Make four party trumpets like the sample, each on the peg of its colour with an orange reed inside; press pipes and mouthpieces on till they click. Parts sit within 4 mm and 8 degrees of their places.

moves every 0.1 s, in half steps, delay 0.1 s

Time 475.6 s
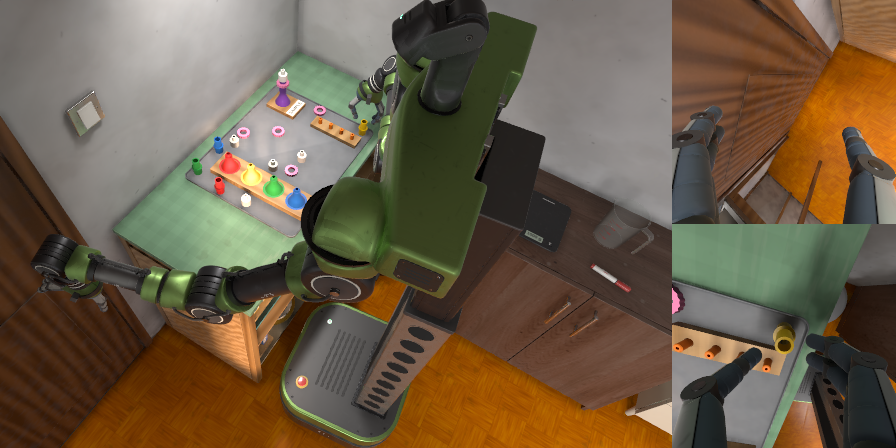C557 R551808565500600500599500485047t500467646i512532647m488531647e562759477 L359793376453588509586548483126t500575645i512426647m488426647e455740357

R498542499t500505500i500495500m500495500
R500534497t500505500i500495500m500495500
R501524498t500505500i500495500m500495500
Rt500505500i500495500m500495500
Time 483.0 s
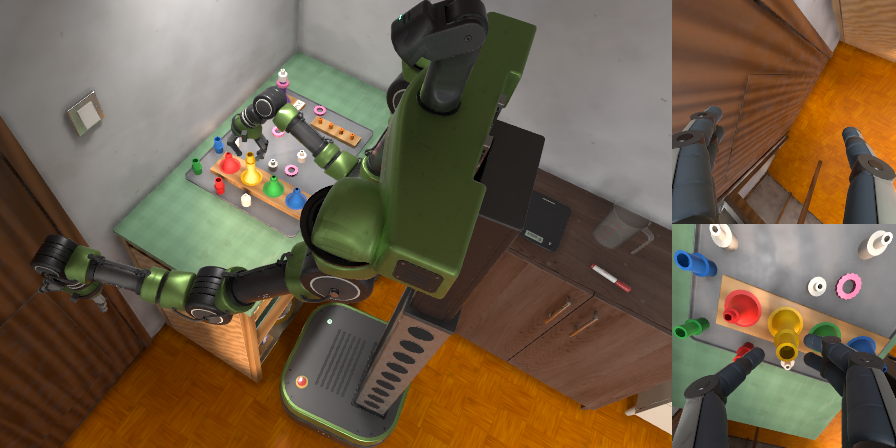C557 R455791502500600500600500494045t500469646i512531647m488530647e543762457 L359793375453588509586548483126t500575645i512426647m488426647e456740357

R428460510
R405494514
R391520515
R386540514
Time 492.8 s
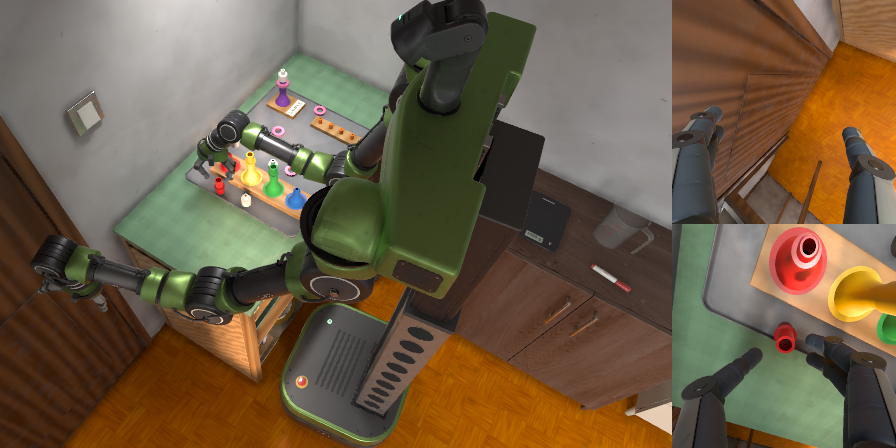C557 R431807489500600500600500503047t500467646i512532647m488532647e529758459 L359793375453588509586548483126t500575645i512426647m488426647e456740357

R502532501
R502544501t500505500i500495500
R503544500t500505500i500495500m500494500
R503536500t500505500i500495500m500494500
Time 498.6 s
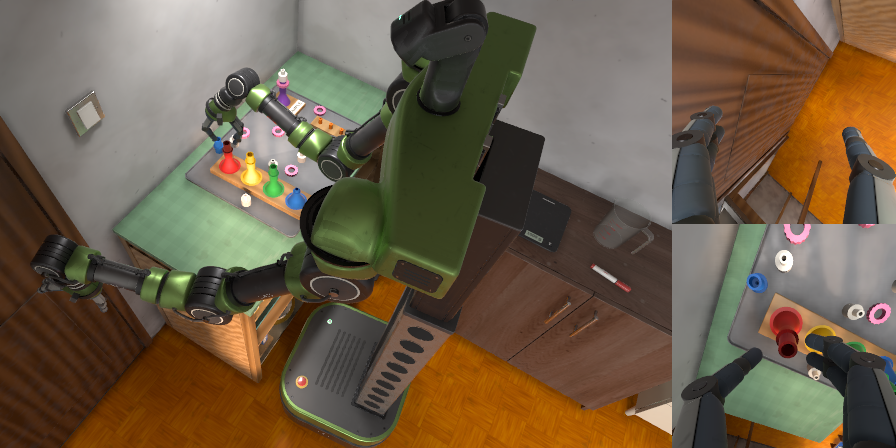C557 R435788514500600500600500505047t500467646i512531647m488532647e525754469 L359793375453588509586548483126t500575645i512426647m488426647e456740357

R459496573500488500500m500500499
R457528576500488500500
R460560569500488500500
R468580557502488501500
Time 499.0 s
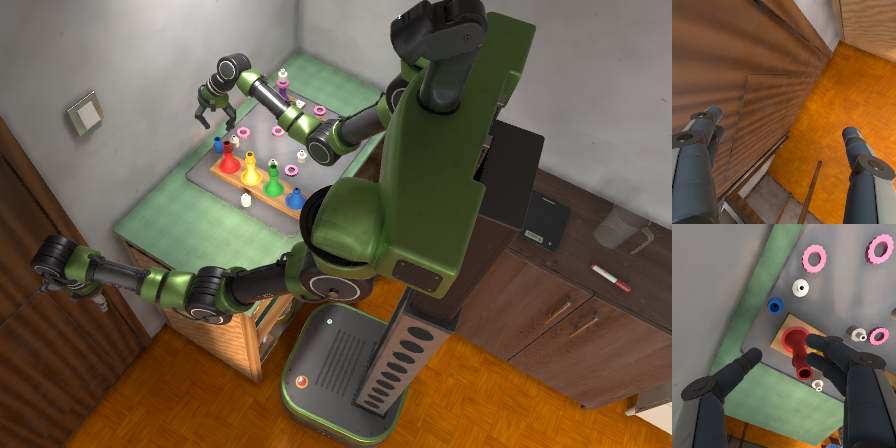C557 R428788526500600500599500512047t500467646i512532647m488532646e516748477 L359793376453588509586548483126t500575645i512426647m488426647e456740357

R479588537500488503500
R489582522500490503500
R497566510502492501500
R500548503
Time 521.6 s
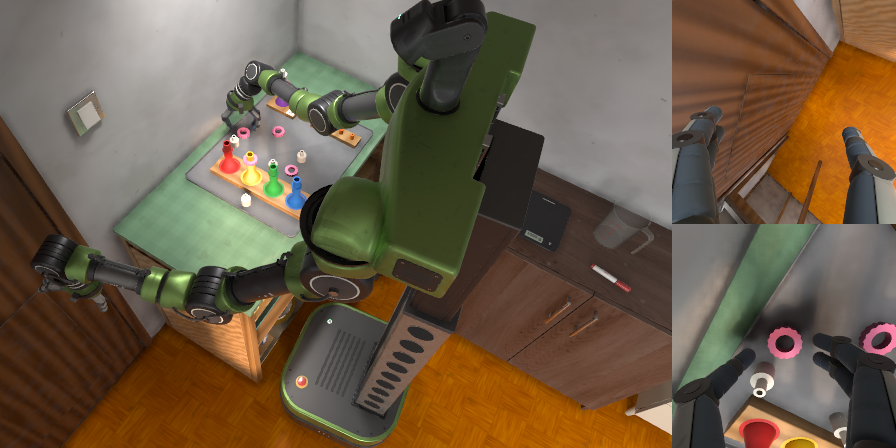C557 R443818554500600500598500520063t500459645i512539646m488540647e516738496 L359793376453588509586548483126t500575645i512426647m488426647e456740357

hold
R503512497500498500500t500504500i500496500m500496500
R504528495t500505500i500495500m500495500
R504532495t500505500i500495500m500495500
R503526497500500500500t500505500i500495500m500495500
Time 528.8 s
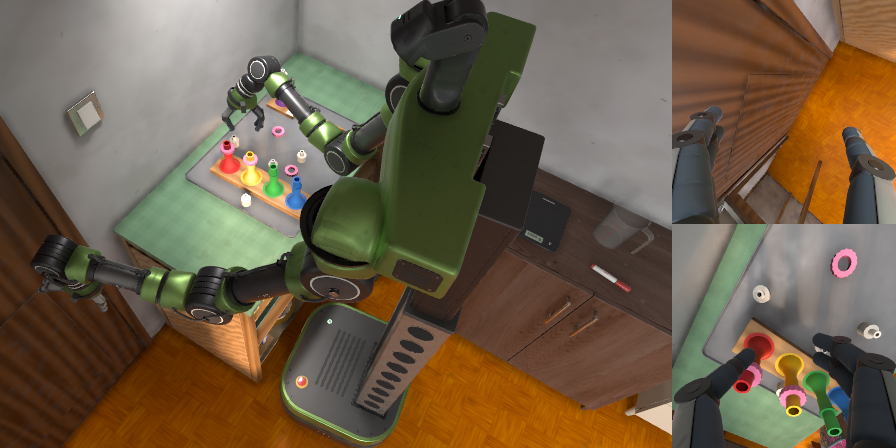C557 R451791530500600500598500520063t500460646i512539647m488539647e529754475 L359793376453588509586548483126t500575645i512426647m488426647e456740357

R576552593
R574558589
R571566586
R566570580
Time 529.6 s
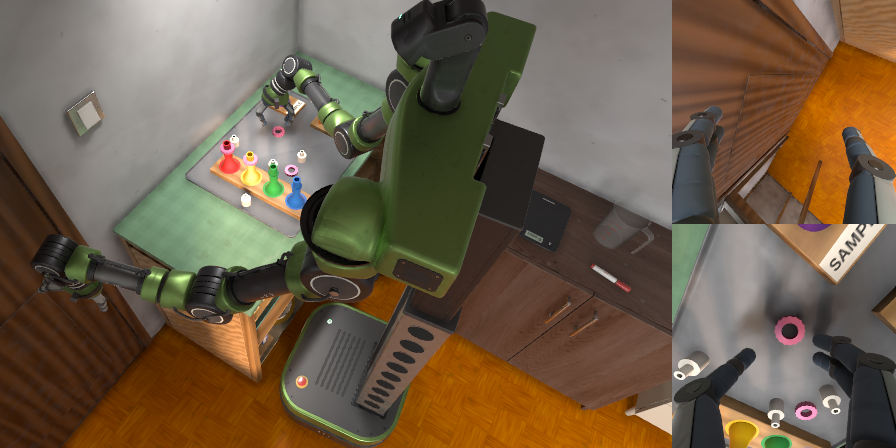C557 R473813558500600499598500520063t500460646i512539647m488539647e535751487 L359793376453588509586548483126t500575645i512426647m488426647e456740357

R506528505
hold
hold
hold
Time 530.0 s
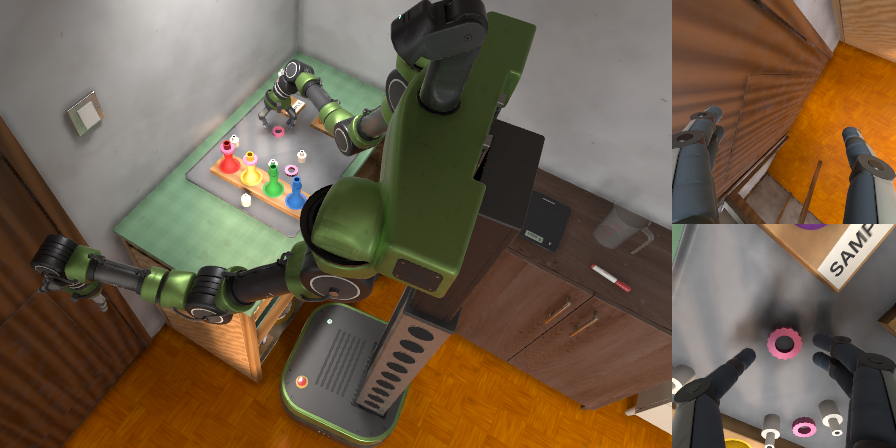C557 R474818559500600500598500520063t500460646i512539647m488539647e535750489 L359793376453588509586548483126t500575645i512426647m488426647e456740357

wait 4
R501498496
hold
hold
hold
R501514498t500504500i500496500m500496500
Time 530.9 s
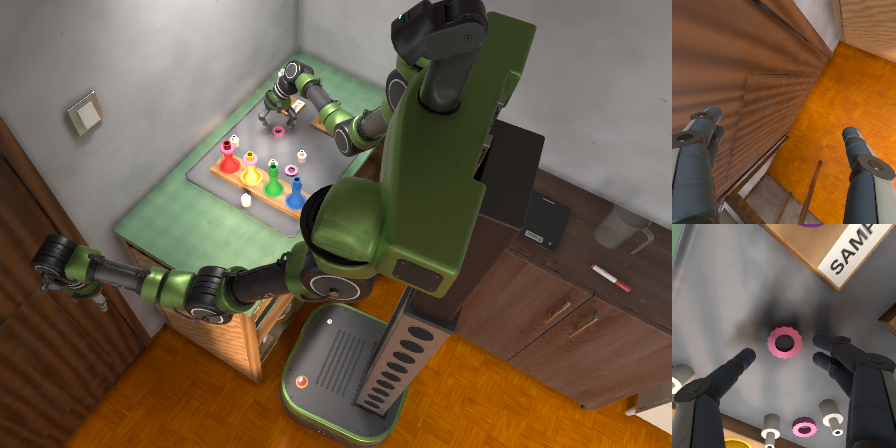C557 R474818559500600500598500520063t500460646i512539647m488539647e535751488 L359793376453588509586548483126t500575645i512426647m488426647e456740357

R501528498502498501500t500505500i500495500m500495500
R501532498t500505500i500495500m500495500
R500524500t500505500i500495500m500495500
R501512498t500505500i500495500m500495500
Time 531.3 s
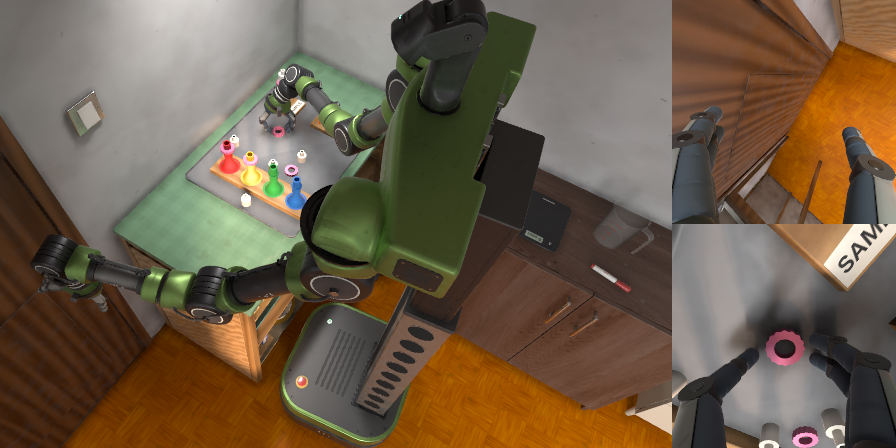C557 R474823559500600500598500520054t500464646i512535647m488535647e535750489 L359793376453588509586548483126t500575645i512426647m488426647e456740357

Rt500505500i500495500m500495500
R501500498t500505500i500495500m500495500
Rt500505500i500495500m500495500
R501496498t500506500i500495500m500495500
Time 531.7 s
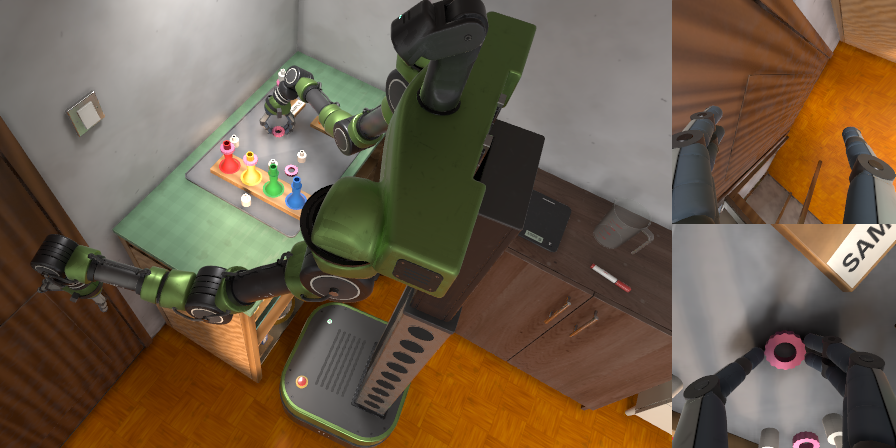C557 R474824559500600500598500520043t500470646i512529647m488530647e535750489 L359793376453588509586548483126t500575645i512426647m488426647e456740357

R501492498t500501500i500495500m500499500
R501474496t500503499i500498499m500498499
R502454491t500505498i500497499m500496499
R502428473t500506498
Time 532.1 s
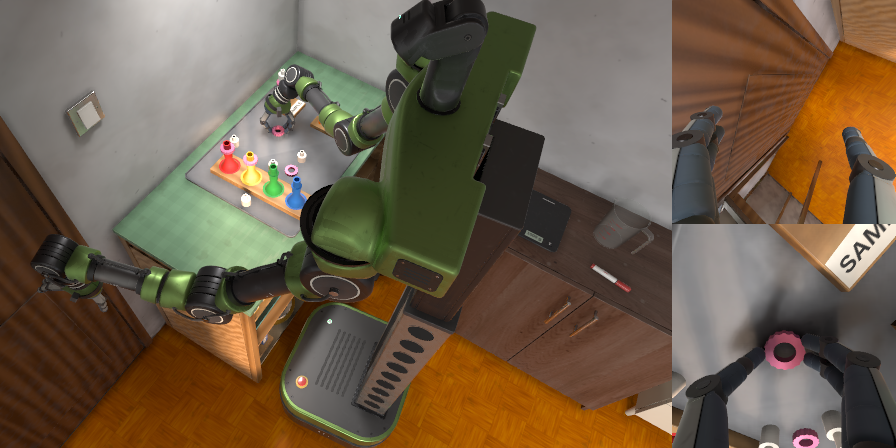C557 R474822559500600500598500520040t500471646i512527647m488528647e535750489 L359793376453588509586548483126t500575645i512426647m488426647e456740357

R502410452
R502404426i500496499
R505408407
R505420392
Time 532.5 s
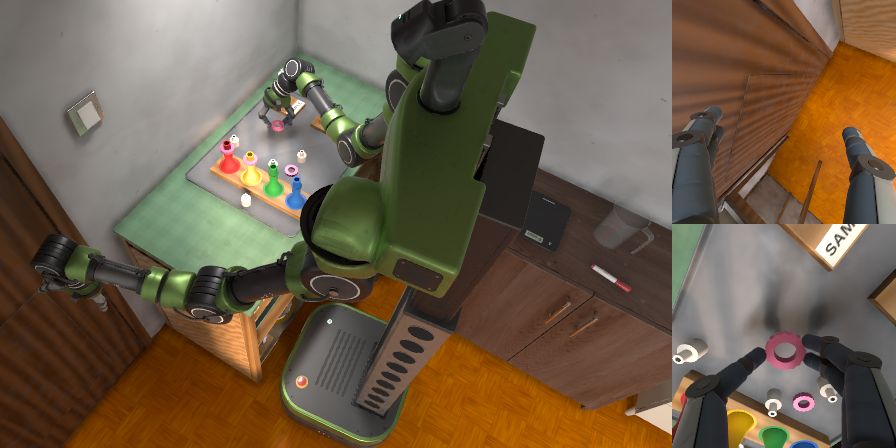C557 R474807550499600501598500520039t500472645i512528647m488529647e538754482 L359793376453588509586548483126t500575645i512426647m488426647e456740357

R506428385
R504438380
R505444376
R505450373
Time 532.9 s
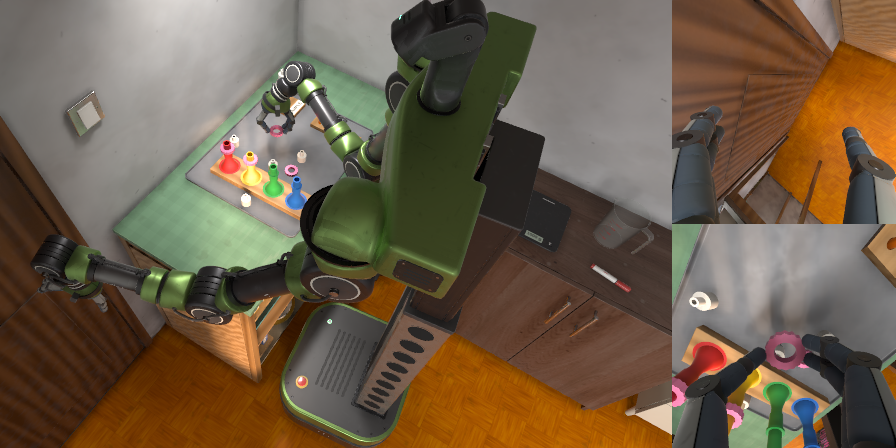C557 R474795531499600501598500520039t500472645i512528647m488529647e543760469 L359793376453588509586548483126t500575645i512426647m488426647e456740357

R505456370
R505462370
R505468373
R505478383
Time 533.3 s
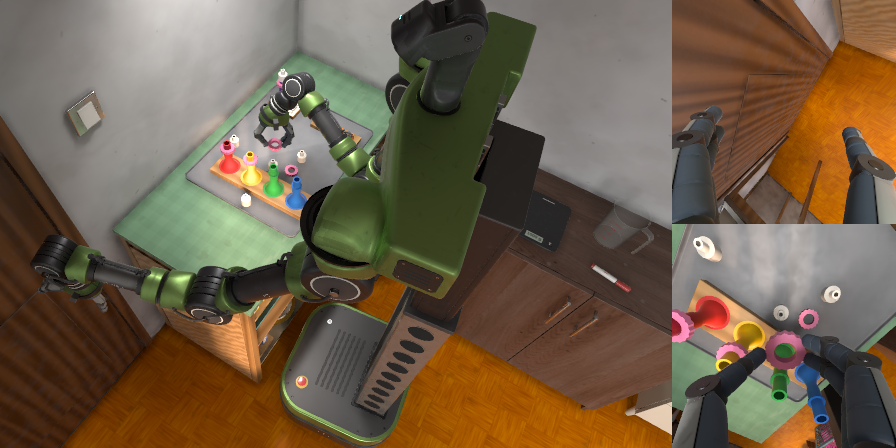C557 R475788509500600501598500520039t500472645i512528647m488529647e550763457 L359793375453588509586548483126t500575645i512426647m488426647e456740357

R504488399
R504504427497500500500
R503514456
R502514479
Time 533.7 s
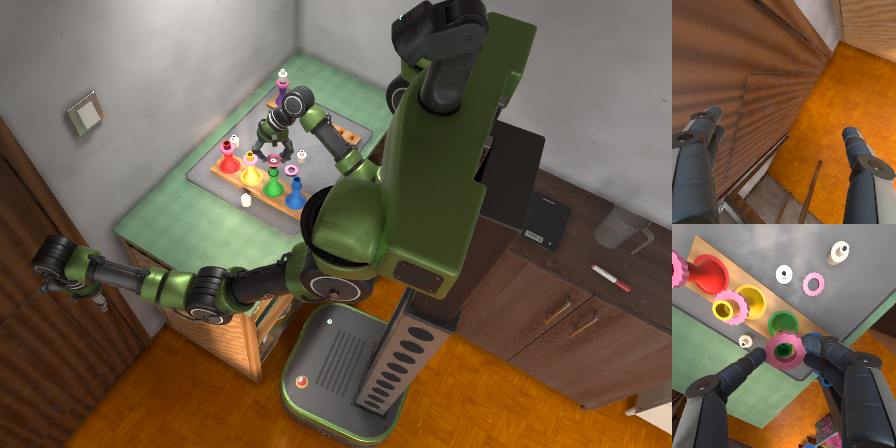C557 R475786492500600501598500520039t500472645i512528647m488529647e557764449 L359793375453588509586548483126t500575645i512426647m488426647e455740357

hold
R501502498
hold
hold
hold
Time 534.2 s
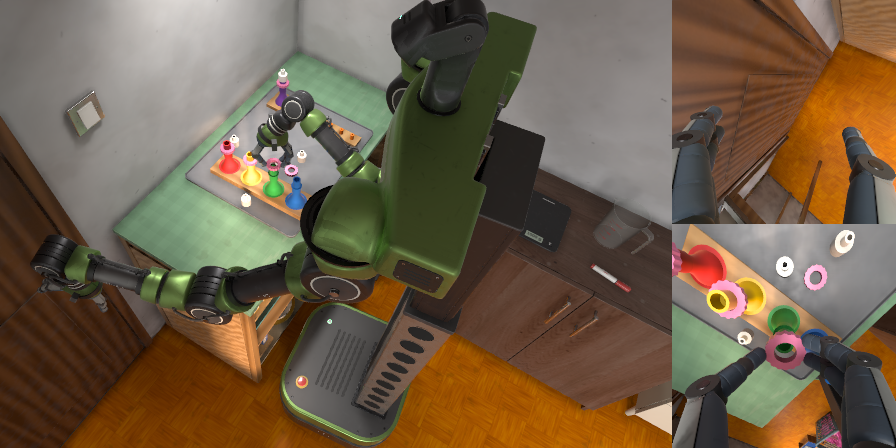C557 R475788491500600500598500520039t500472645i512528647m488529647e559764448 L359793375453588509586548483126t500575645i512426647m488426647e455740357

hold
hold
R502500501
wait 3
R503500500
R502504501
R500508500
R500510500
R501510498
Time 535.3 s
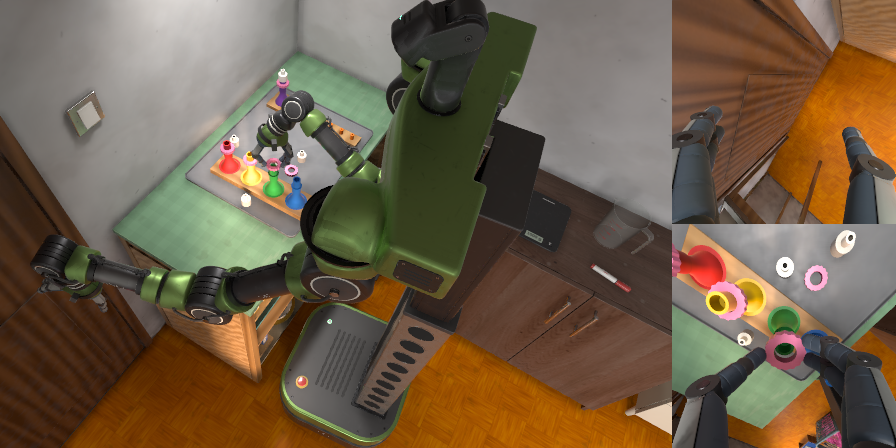C557 R475789491500600500598500520039t500472645i512528647m488529647e558764448 L359793375453588509586548483126t500575645i512426647m488426647e455740357

R503512500
R503514500
R503514500
R503514500
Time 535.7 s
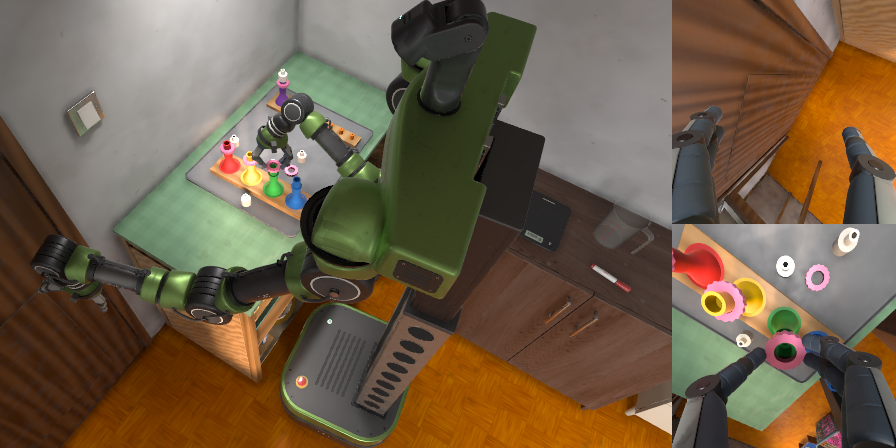C557 R475791491500600500598500520039t500472645i512528647m488529647e559764448 L359793375453588509586548483126t500575645i512426647m488426647e455740357

R503512500
R503512500
R501514498
R501514498
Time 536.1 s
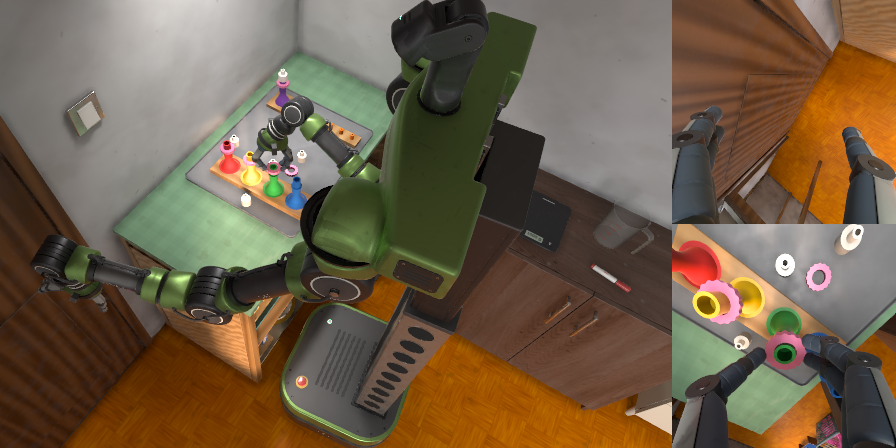C557 R475793491500600500598500520039t500472645i512528647m488529647e560764447 L359793375453588509586548483126t500575645i512426647m488426647e455740357

R501514498
R503512500
R502512501
hold
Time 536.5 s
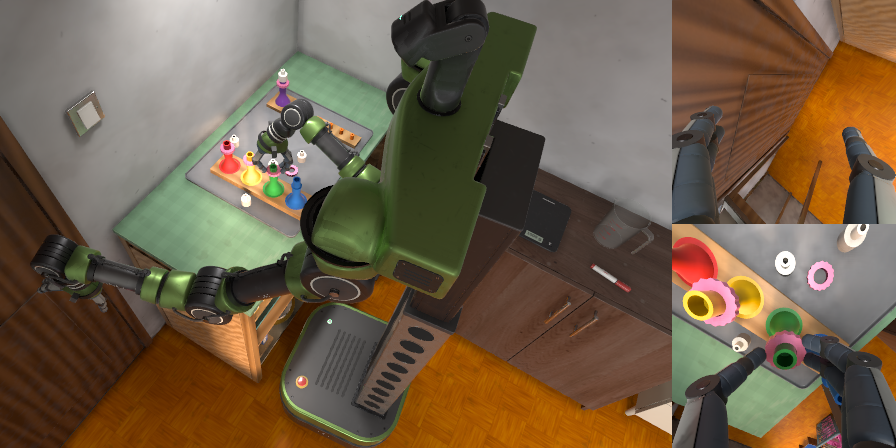C557 R475796491500600500598500520039t500472645i512528647m488529647e560764447 L359793375453588509586548483126t500575645i512426647m488426647e455740357

hold
hold
Rt500504500m500495499
R503500500t500502500i500498500m500498500
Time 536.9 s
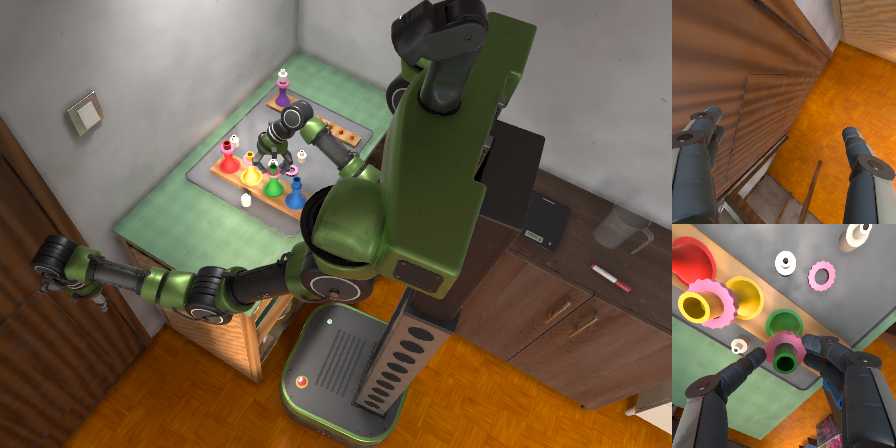C557 R475797491500600500598500520039t500472645i512528647m488529647e561764446 L359793375453588509586548483126t500575645i512426647m488426647e455740357

R503502500t500500499i500501500m500501500
Rt500499500i500502500m500502500
Rt500497500i500503500m500503500
R501496498t500496500i500504500m500504500
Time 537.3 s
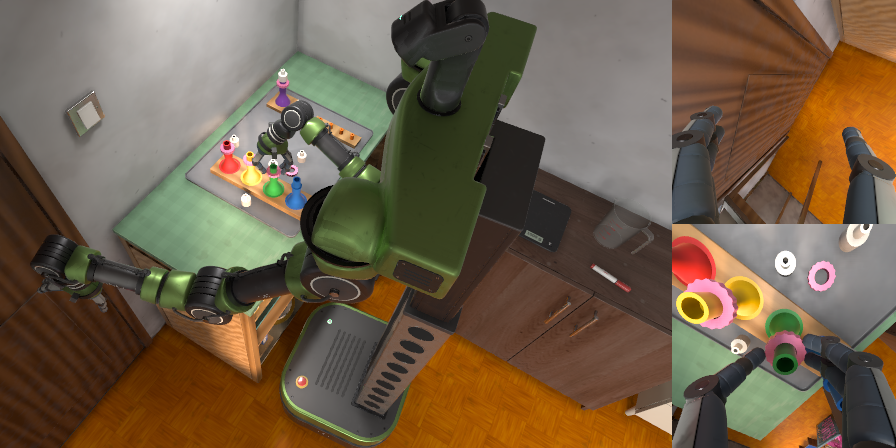C557 R475797491500600500598500520042t500470645i512529647m488530647e561764446 L359793375453588509586548483126t500575645i512426647m488426647e455740357

R501490498t500491500i500509500m500508500
R501476498t500491500i500509500m500509500
R503464503t500493500
R505458512500498500500t500496500i500504500
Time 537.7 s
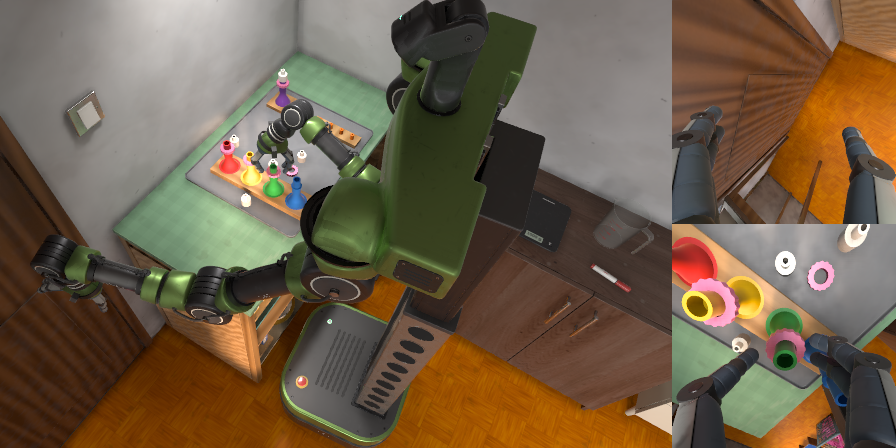C557 R475795491500600500598500520058t500462645i512537647m488538647e560764447 L359793375453588509586548483126t500575645i512426647m488426647e455740357

R511464527500496500500m500501500
R521484552500492500500
R533508575500490500500
R544536587500488500500
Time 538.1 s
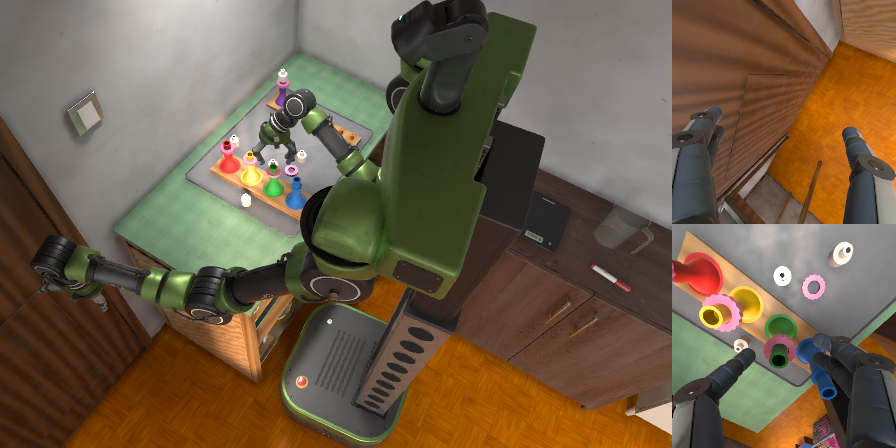C557 R477790497500600500597500523063t500459645i512539647m488540647e558764449 L359793375453588509586548483126t500575645i512426647m488426647e455740357

R549560584501488498500
R550580571501486498500
R543592555501486498500
R533594536500488500500
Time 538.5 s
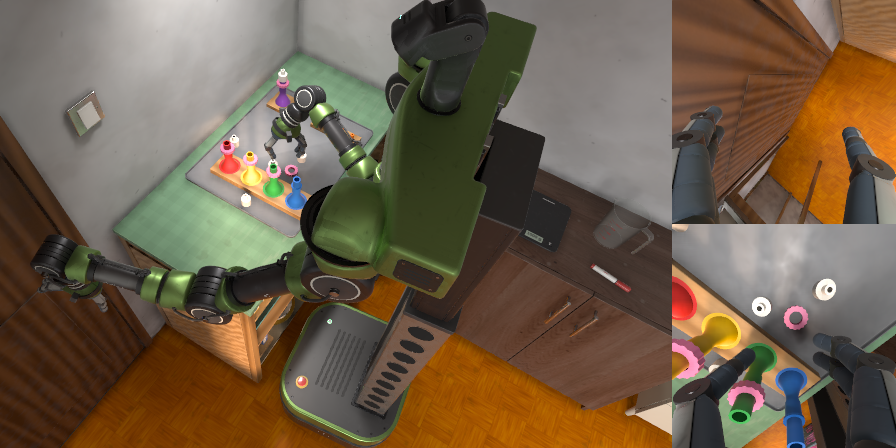C557 R485801511500600500595500531063t500459645i512539647m488540647e556764451 L359793376453588509586548483126t500575645i512426647m488426647e455740357

R522586521500490500500
R513570509
R507550504503496500500
R503530500
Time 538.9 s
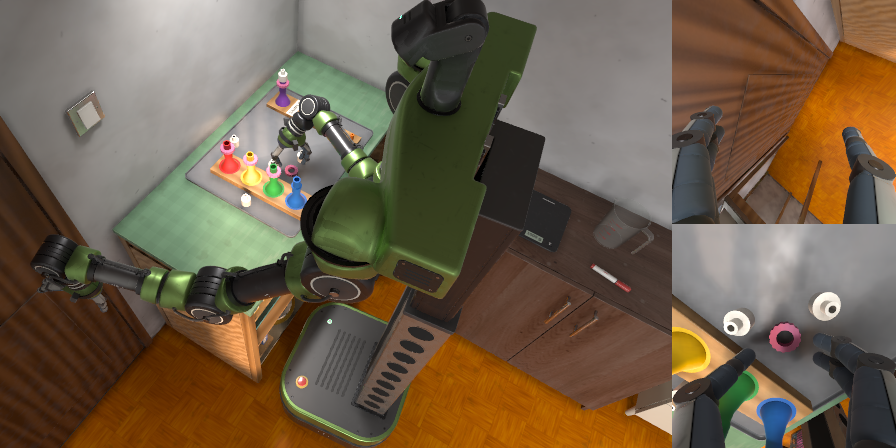C557 R488815515500600499593500536063t500459645i512539647m488540647e556764452 L359793376453588509586548483126t500575645i512426647m488426647e456740357

hold
hold
hold
hold
R501514498t500505500i500495500m500495500
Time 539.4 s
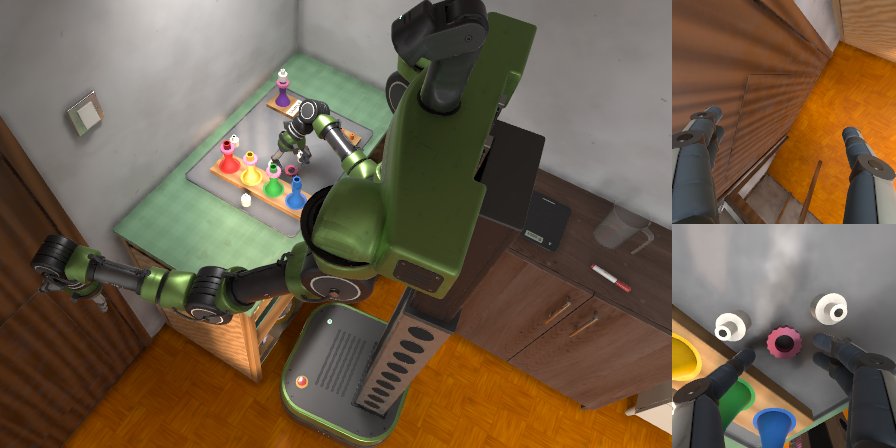C557 R488818515500600500593500536063t500459645i512539647m488540647e556764451 L359793375453588509586548483126t500575645i512426647m488426647e455740357

R503528497499500502500
R503534497t500505500i500495500m500495500
R503526500t500505500i500495500m500495500
R503516500t500505500i500495500m500495500
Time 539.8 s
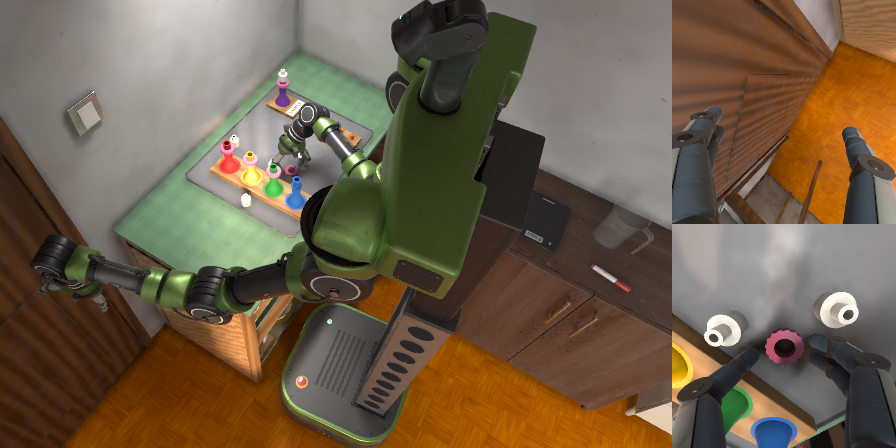C557 R488823514500600500593500536054t500464645i512535647m488535647e556764451 L359793375453588509586548483126t500575645i512426647m488426647e455740357

Rt500505500i500495500m500495500
Rt500505500i500495500m500495500
R500498500t500505500i500495500m500494500
R500496500t500505500i500495500m500494500
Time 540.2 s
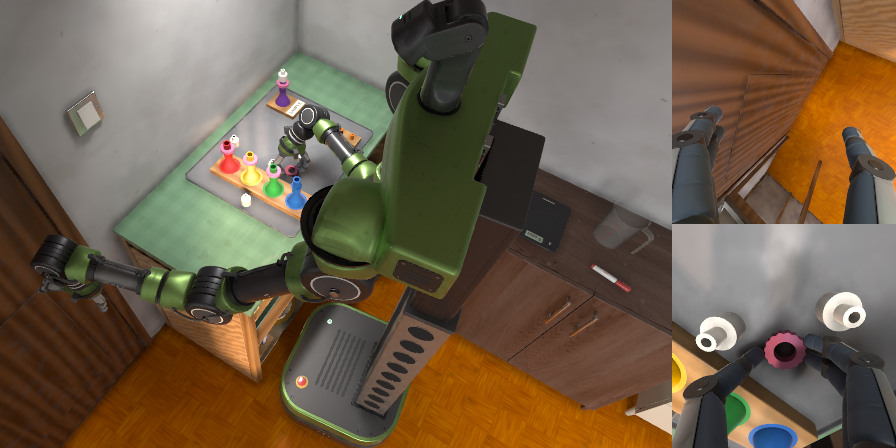C557 R488824514500600500593500536042t500470645i512529647m488529647e557764451 L359793376453588509586548483126t500575645i512426647m488426647e455740357

R500492500t500499500i500498500m500499500
R501474498500498500500t500503499i500498499m500497499
R503454497500496500500t500505499i500497499
R505422491500494500500t500506499m500497499
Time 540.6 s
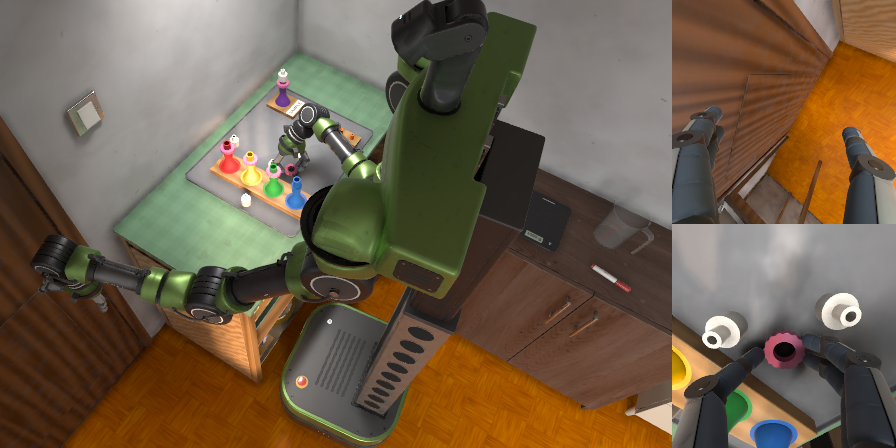C557 R488822514500600500593500537040t500470646i512528647m488528647e556764451 L359793376453588509586548483126t500575645i512426647m488426647e455740357

R504398483500492500500m500497499
R507382467500490500500m500496499
R510380451498488499500
R514388431498488499500
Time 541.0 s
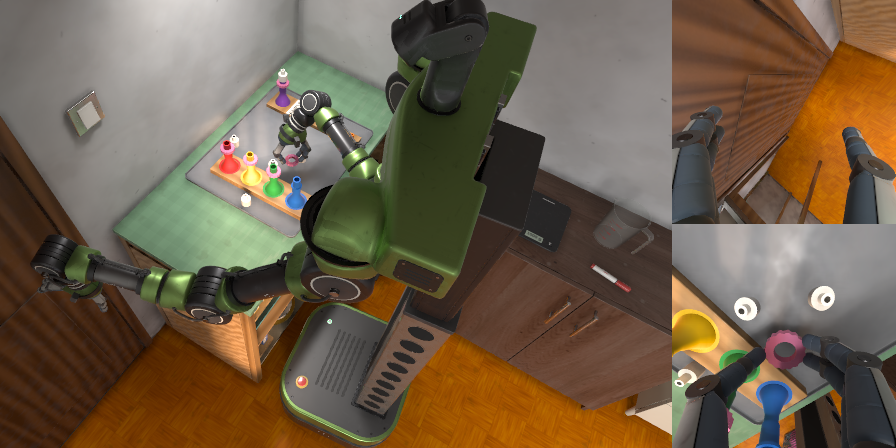C557 R489805511499600500591500542040t500471645i512528647m488528647e557764451 L359793376453588509586548483126t500575645i512426647m488426647e455740357

R517400415498488499500
R519418398498488499500
R521438389498490499500
R520464393497490500500
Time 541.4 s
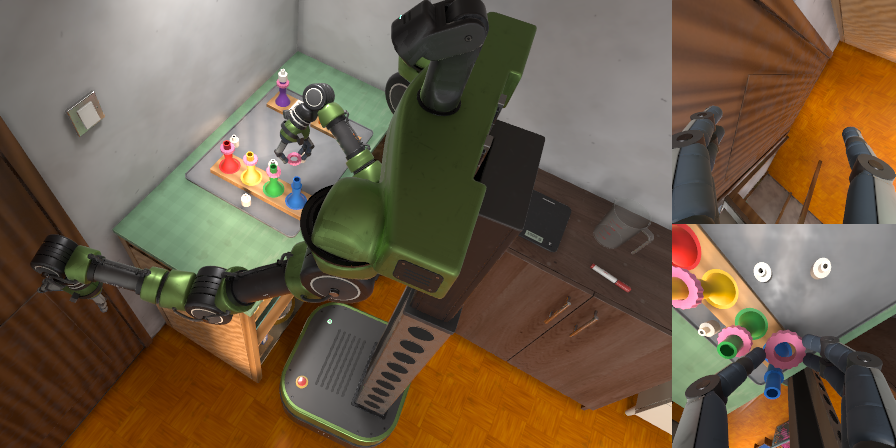C557 R491788496500600501588500548040t500471645i512528647m488528647e561764446 L359793375453588509586548483126t500575645i512426647m488426647e455740357

R518486405499492502500
R513508435499494502500
R510520461
R504520483498498499500
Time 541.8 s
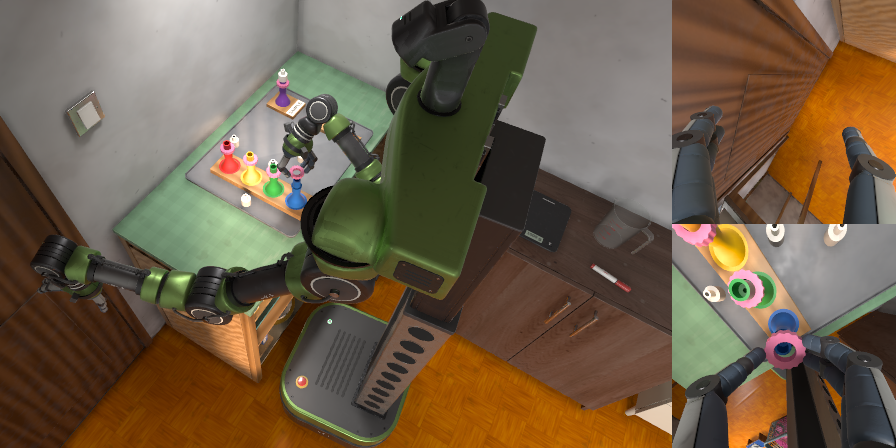C557 R494786481500600501586500552040t500471645i512528647m488528647e569763439 L359793375453588509586548483126t500575645i512426647m488426647e455740357

hold
hold
hold
hold
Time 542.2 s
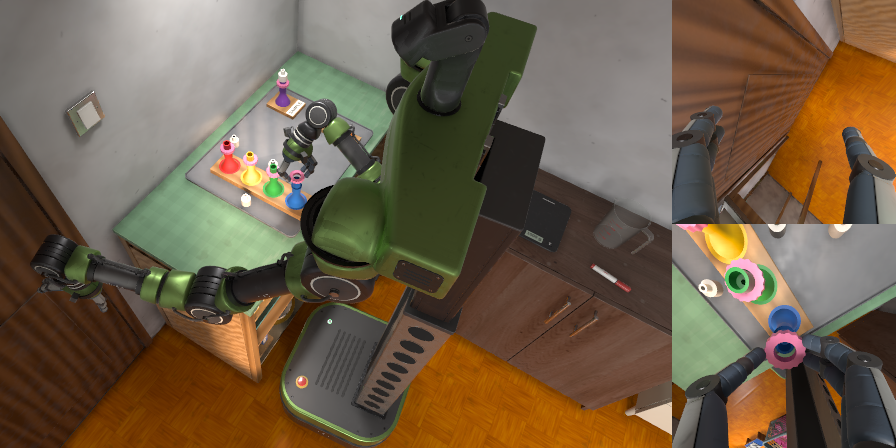C557 R494788480500600500585500552040t500471645i512528647m488528647e571762437 L359793375453588509586548483126t500575645i512426647m488426647e455740357

hold
R503502500
R503506500
R503510500
R501510498
R501512498
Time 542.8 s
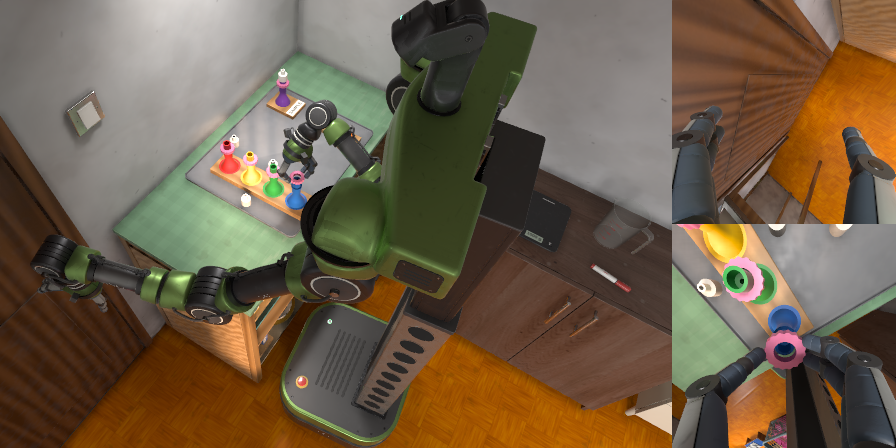C557 R494789480500600500585500552040t500471645i512528647m488528647e571762437 L359793375453588509586548483126t500575645i512426647m488426647e455740357

R501512498
R503514500
R503514500
R503514500
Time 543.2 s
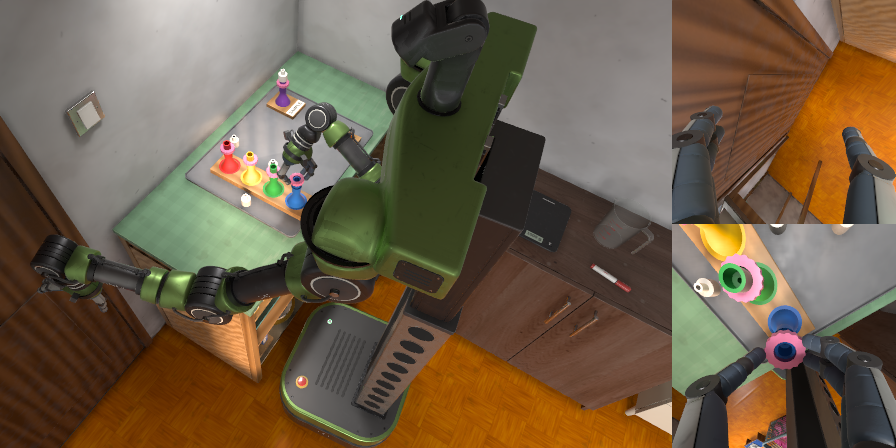C557 R494791480500600500585500552040t500471645i512528647m488528647e572762437 L359793375453588509586548483126t500575645i512426647m488426647e455740357

R503514500
R503512500
R503512500
R502514501
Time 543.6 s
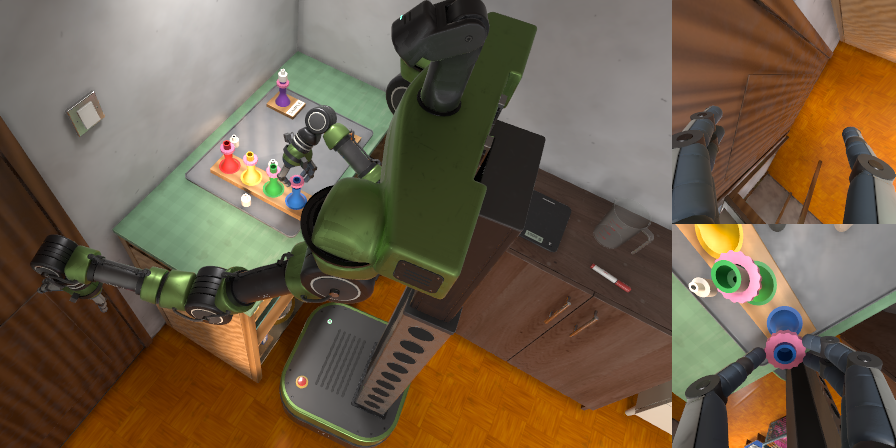C557 R494794480500600500585500552040t500471645i512528647m488528647e573762436 L359793375453588509586548483126t500575645i512426647m488426647e455740357

R502514501
R500514500
R501510498
hold
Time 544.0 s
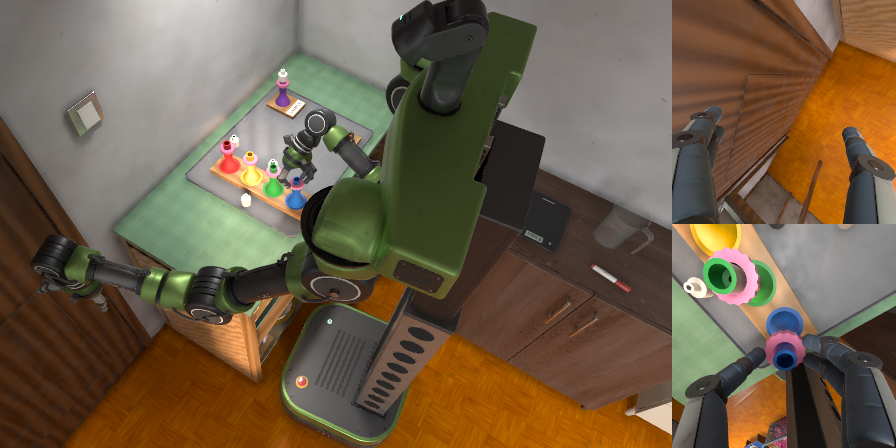C557 R494796480500600500585500552040t500471645i512528647m488528647e573762436 L359793375453588509586548483126t500575645i512426647m488426647e455740357

hold
hold
R502500501t500503499m500497499
R502502501t500501500i500499500m500499500
Rt500499500i500501500m500501500
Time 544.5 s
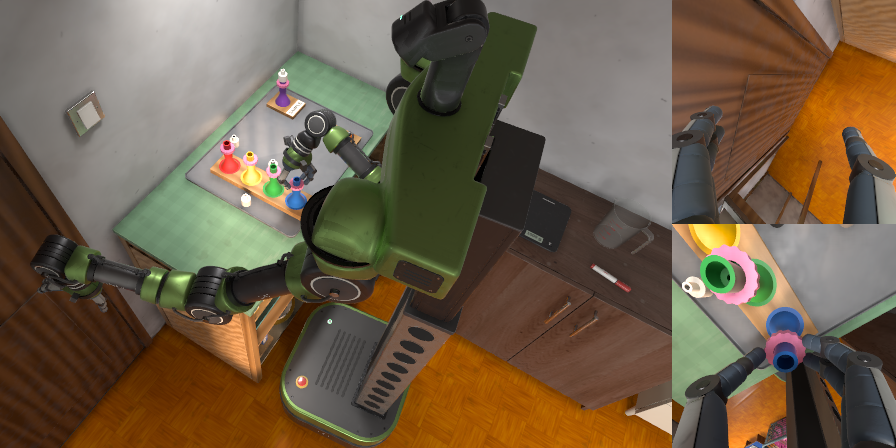C557 R494797480500600500585500552040t500471645i512528647m488528647e574762436 L359793375453588509586548483126t500575645i512426647m488426647e455740357

Rt500498500i500503500m500503500
R503496500t500496500i500504500m500504500
R503490500t500495500i500505500m500505500
R503472500t500494500i500506500m500506500
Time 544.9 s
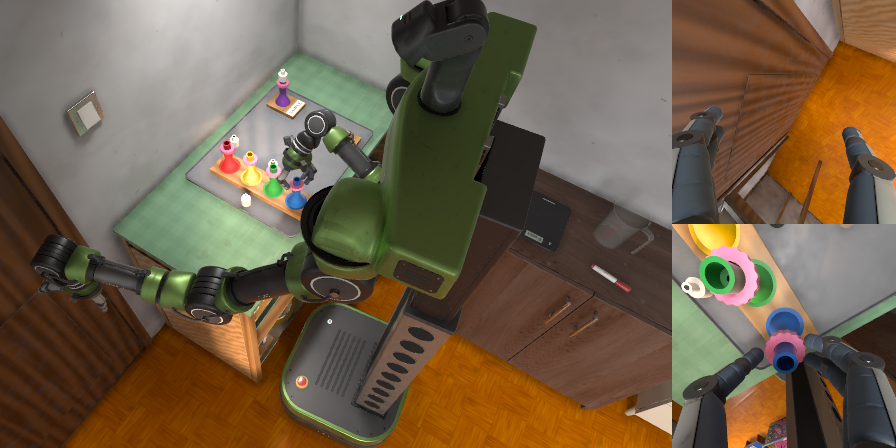C557 R494797480500600500585500552046t500468646i512531647m488531647e573762436 L359793375453588509586548483126t500575645i512426647m488426647e455740357

R503456503500502500500
R511440515500506500500
R522438529500512500500
R539448559500516500500
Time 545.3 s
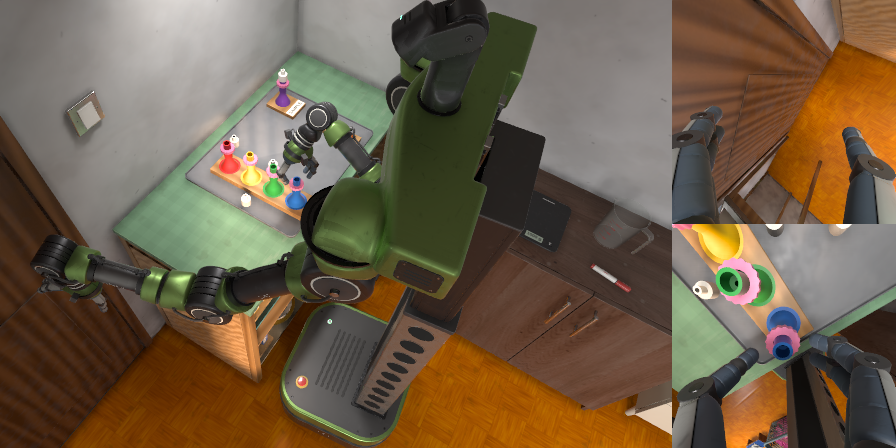C557 R495790481500600500586500551055t500463646i512536647m488536647e572762437 L359793375453588509586548483126t500575645i512426647m488426647e455740357

R555466583500520500500
R565490602500522500500
R570506609500524500500
R570520612500524500500
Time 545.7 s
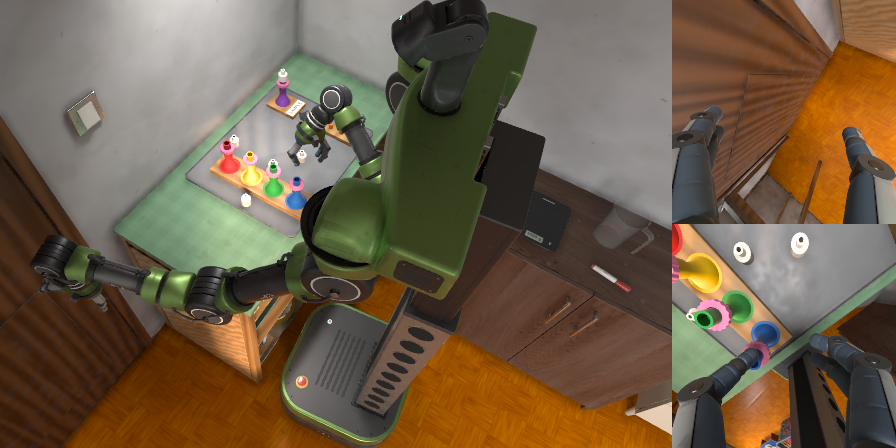C557 R503784495499600499592501540056t500463646i512536647m488536647e567763438 L359793375453588509586548483126t500575645i512426647m488426647e455740357

R572528610501524498500
R570534609501524498500
R570540606501524498500
R568544605501524498500
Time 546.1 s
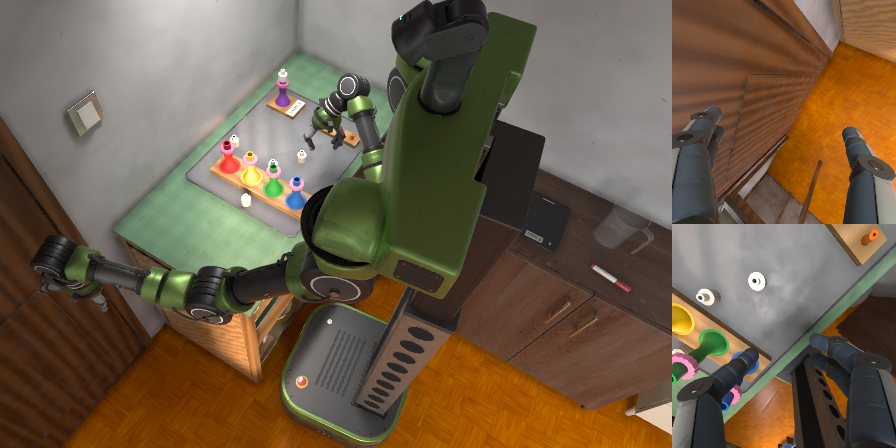C557 R515789514499600499596501526056t500463646i512536647m488536647e561764442 L359793375453588509586548483126t500575645i512426647m488426647e455740357

R568546605501524498500
R568548605501524498500
R567552604501524498500
R565556602501522498500
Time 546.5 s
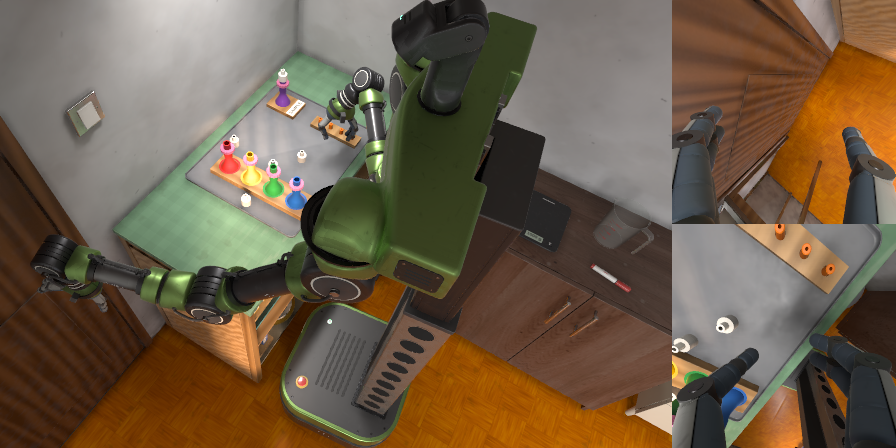C557 R527797532499600499599501512056t500463646i512536647m488536647e559764451 L359793376453588509586548483126t500575645i512426647m488426647e455740357

R562558600503522500500
R558556589503520500500
R549554575503518500500
R534548553501514498500
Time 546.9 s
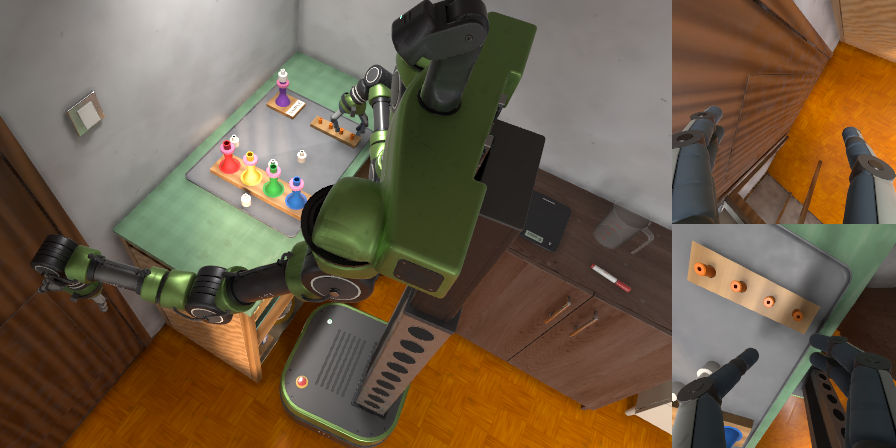C557 R537807549499600499600501500056t500463646i512536647m488536647e559762462 L359793376453588509586548483126t500575645i512426647m488426647e455740357

R519540530501510498500
R511524512
R505510504
hold
